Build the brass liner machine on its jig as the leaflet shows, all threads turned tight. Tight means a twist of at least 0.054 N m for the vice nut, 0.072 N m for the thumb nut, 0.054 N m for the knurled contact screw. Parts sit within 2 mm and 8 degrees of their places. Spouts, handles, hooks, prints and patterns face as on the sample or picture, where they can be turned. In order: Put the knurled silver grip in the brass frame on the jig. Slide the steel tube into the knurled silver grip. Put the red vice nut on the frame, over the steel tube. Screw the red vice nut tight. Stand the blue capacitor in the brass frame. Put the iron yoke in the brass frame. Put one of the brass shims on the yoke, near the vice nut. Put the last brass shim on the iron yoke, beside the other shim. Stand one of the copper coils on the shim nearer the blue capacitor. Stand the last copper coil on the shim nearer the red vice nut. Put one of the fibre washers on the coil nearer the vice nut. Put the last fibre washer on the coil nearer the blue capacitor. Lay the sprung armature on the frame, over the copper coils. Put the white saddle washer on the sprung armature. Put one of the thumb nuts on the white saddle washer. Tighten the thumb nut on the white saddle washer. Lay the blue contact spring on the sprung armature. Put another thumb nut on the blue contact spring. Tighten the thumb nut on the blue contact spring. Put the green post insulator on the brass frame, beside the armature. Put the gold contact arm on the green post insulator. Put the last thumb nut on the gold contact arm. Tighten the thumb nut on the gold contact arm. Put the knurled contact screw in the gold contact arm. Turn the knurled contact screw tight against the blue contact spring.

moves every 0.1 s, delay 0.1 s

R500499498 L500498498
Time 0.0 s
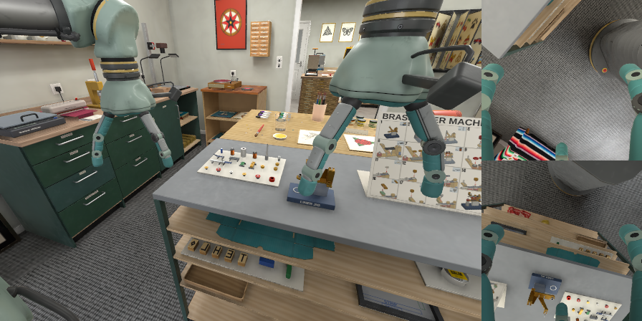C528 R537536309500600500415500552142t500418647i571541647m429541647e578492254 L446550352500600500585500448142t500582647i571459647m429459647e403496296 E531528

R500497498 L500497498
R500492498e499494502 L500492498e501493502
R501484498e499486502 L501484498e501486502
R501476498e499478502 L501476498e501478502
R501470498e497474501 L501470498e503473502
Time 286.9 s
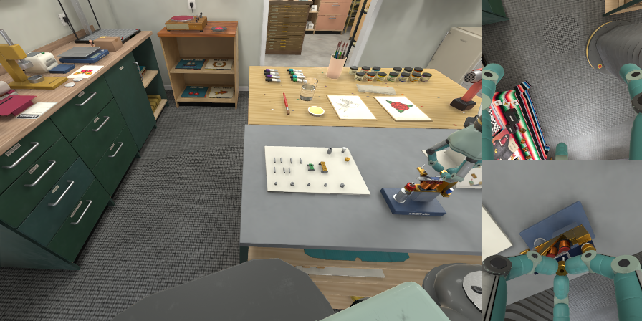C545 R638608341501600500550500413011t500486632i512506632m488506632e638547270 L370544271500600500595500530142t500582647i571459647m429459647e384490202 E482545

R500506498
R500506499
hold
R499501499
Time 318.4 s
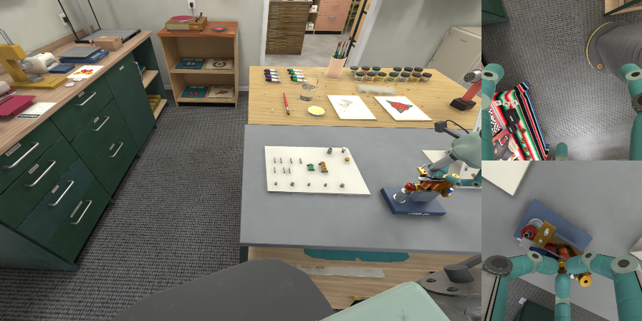C545 R638610341500599512600500502011t500486632i512507633m489508632e634525268 L370544271500600500595500530142t500582647i571459647m429459647e384490202 E482545

R500499499t500498500i502501500
Ri501501500
Rm499500500
R500497499
R500493499
R500492499499489499500
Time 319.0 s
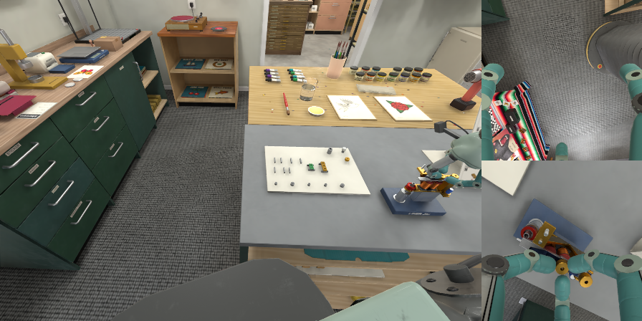C545 R638610341500599512600500502017t500484633i514508633m486509632e634525268 L370544271500600500595500530142t500582647i571459647m429459647e384490202 E482545

R499493499496467497500
R499496500493445495500
R499498500491432496500
R500499500492429497500
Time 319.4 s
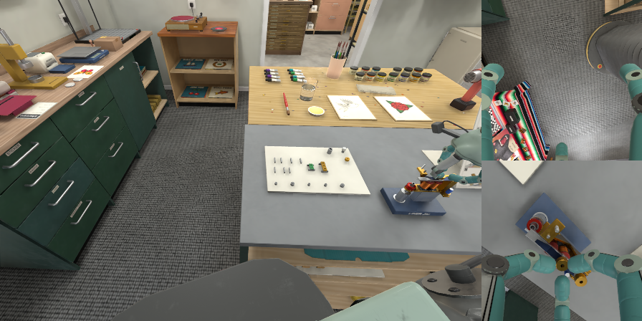C545 R638608341500600508595498532017t500484633i514508633m486509632e635527269 L370544271500600500595500530142t500582647i571459647m429459647e384490202 E482545

R500499499495428498500e505525507
R500498499498428498500
R500498498500428499500
R499498498500428499500
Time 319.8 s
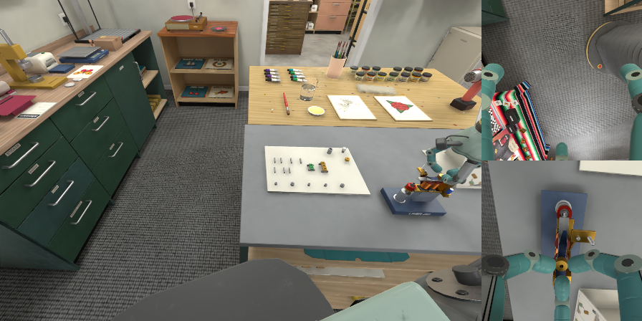C545 R638608341499600501538500593017t500484633i514508633m486509632e636536271 L370544271500600500595500530142t500582647i571459647m429459647e384490202 E482545

R499499498500428500500
R499499498500427500500
R499499499500428500500e502513500
R500501499500439499500
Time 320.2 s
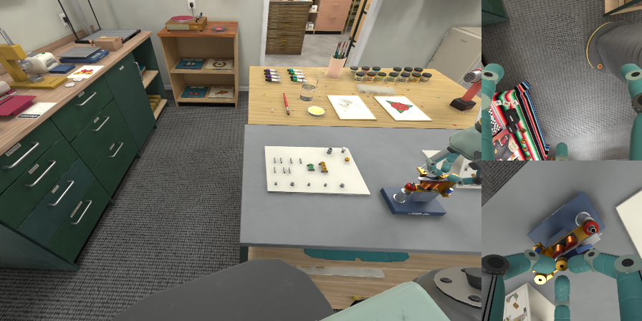C545 R638608341499600500445499583017t500484633i514508633m486509632e637540271 L370544271500600500595500530142t500582647i571459647m429459647e384490202 E482545

R500506499500461499500
R500509498
hold
hold
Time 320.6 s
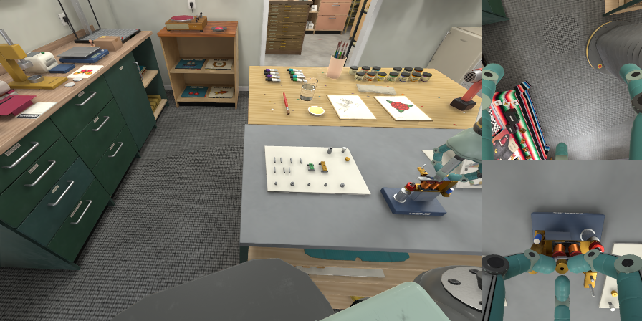C545 R638610341500600500414500551017t500484633i514508633m486509632e637542271 L370543271500600500595500530142t500582647i571459647m429459647e384489202 E482545

hold
hold
Rt500505500i495497500m504497500
hold
Rt500505500i495497500m504497500
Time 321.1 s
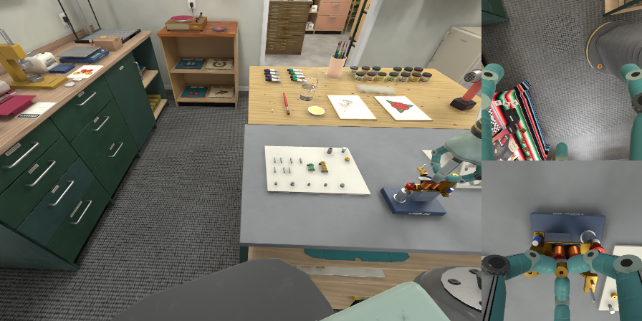C545 R638611341500600500414500551013t500486633i513507633m487508633e637542271 L370543271500600500595500530142t500582647i571459647m429459647e384489202 E482545

Rt500501499i497499498m502498498
Rt500506495i491495492m509494493
Rt500510491i485492487m515491487
R500499499501506500500t500512491i484491486m517490486
R500498500501517500500
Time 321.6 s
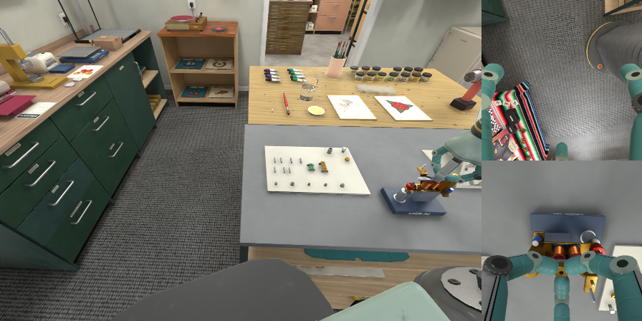C545 R638611341500600500414500551010t500487632i511506632m488507632e637542271 L370543271500600500595500530142t500582647i571459647m429459647e384489202 E482545

R499498500501528500500
R499498499500535501500m515490487
R499499499500537501500t500510493i484494489m513490489
R500499499500537501500t500511493i483495488m514489488
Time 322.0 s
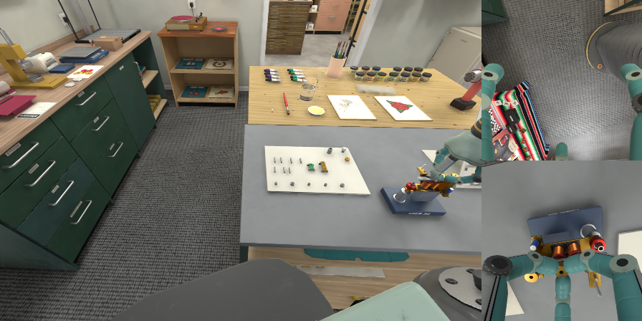C545 R638611341500600501431500572010t500487632i512504632m489508632e637541271 L370543271500600500595500530142t500582647i571459647m429459647e384489202 E482545

R499499499500531500500t500511492i481495487m514488487e500501501
R499499499500520500500
R499499499i481496487m513486487
hold
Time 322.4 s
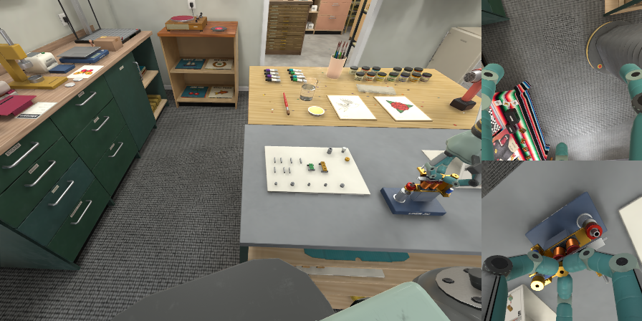C545 R638611341500600501462499593011t500487632i513503632m490510632e637541271 L370544271500600500595500530142t500582647i571459647m429459647e384490202 E482545

Ri480497487m512485487
hold
Rt500507495i489497493m508492493
Rt500501500i499500500m501499500
